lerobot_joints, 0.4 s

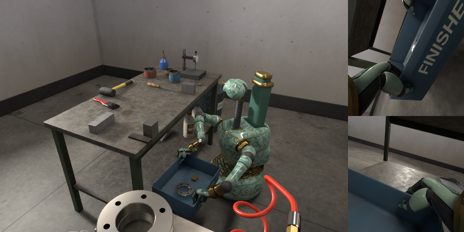R joints 124 -9 63 85 78 80 -25, 475 41 383, 46 27 -85, 61 -79 8, 0, tips 12 32 104, 18 42 106, 1 43 105. L joints 138 44 -6 56 25 -56 -111, 489 390 381, 36 9 -93, -60 78 -16, 0, tips 13 -32 104, 18 -43 105, 4 -44 105. Torso joints 39. Camera 854 1155 1352, -26 -84 -48, -95 30 0
{"right_j1.pos": 123.9, "right_j2.pos": -9.2, "right_j3.pos": 63.1, "right_j4.pos": 84.7, "right_j5.pos": 78.0, "right_j6.pos": 80.0, "right_j7.pos": -24.7, "right_grip.pos": 0, "right_thumb_x.pos": 12.1, "right_thumb_y.pos": 31.7, "right_thumb_z.pos": 104.2, "right_index_x.pos": 17.8, "right_index_y.pos": 42.5, "right_index_z.pos": 105.5, "right_middle_x.pos": 1.3, "right_middle_y.pos": 43.4, "right_middle_z.pos": 105.2, "left_j1.pos": 138.5, "left_j2.pos": 44.2, "left_j3.pos": -6.3, "left_j4.pos": 56.2, "left_j5.pos": 25.0, "left_j6.pos": -55.8, "left_j7.pos": -111.0, "left_grip.pos": 0, "left_thumb_x.pos": 12.8, "left_thumb_y.pos": -32.4, "left_thumb_z.pos": 103.9, "left_index_x.pos": 17.9, "left_index_y.pos": -43.3, "left_index_z.pos": 105.0, "left_middle_x.pos": 3.5, "left_middle_y.pos": -43.7, "left_middle_z.pos": 104.7, "t1.pos": 39.3}

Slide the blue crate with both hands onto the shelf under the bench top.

{"right_j1.pos": 120.3, "right_j2.pos": 2.6, "right_j3.pos": 55.2, "right_j4.pos": 86.9, "right_j5.pos": 69.8, "right_j6.pos": 69.9, "right_j7.pos": -28.3, "right_grip.pos": 0, "right_thumb_x.pos": 20.5, "right_thumb_y.pos": 67.7, "right_thumb_z.pos": 82.0, "right_index_x.pos": 14.9, "right_index_y.pos": 17.8, "right_index_z.pos": 90.7, "right_middle_x.pos": 3.8, "right_middle_y.pos": 34.2, "right_middle_z.pos": 100.1, "left_j1.pos": 129.4, "left_j2.pos": 35.9, "left_j3.pos": 2.2, "left_j4.pos": 58.0, "left_j5.pos": 29.4, "left_j6.pos": -45.1, "left_j7.pos": -108.5, "left_grip.pos": 1, "left_thumb_x.pos": 16.1, "left_thumb_y.pos": -65.8, "left_thumb_z.pos": 83.8, "left_index_x.pos": 15.1, "left_index_y.pos": -18.7, "left_index_z.pos": 89.3, "left_middle_x.pos": 4.5, "left_middle_y.pos": -29.1, "left_middle_z.pos": 95.1, "t1.pos": 39.9}
